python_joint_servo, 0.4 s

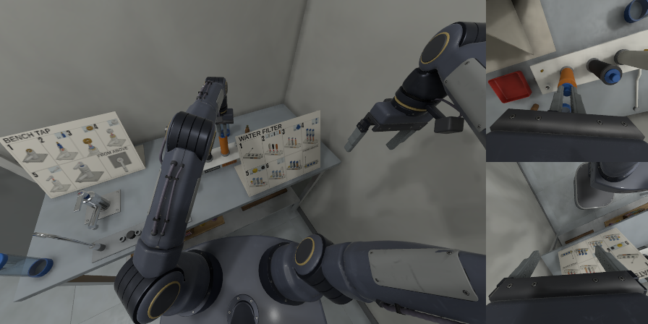R joints 34 -9 20 88 -16 95 -16, 316 -373 393, 0 0 -100, 0 100 0, 110. L joints -35 64 -43 48 19 81 5, 615 48 185, -1 0 -100, 3 100 0, 13. Torso joints 574. Base. Camera 46 -7 719, 59 -4 -80, -7 -100 0
right.servo_j([0.592, -0.164, 0.356, 1.544, -0.283, 1.661, -0.275])
right.gripper.move(0.110)
left.servo_j([-0.609, 1.122, -0.754, 0.846, 0.328, 1.405, 0.094])
left.gripper.move(0.013)
torso.move(0.574)
base.move(0.000, 0.000, 0.000)

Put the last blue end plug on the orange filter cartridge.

right.servo_j([0.591, -0.163, 0.356, 1.544, -0.283, 1.662, -0.274])
left.servo_j([-0.592, 1.121, -0.711, 0.840, 0.287, 1.401, -0.095])
left.gripper.move(0.000)
